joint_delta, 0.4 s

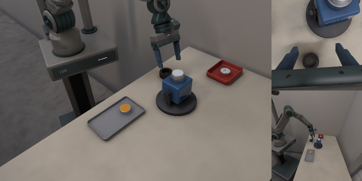R joints -19 30 32 112 -51 38 -103, 472 329 118, 35 2 -93, 14 -99 3, 82. Torso joints 536. Camera 1117 -96 637, -70 29 -66, 44 90 -7

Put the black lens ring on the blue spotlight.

R547584580464617565361500
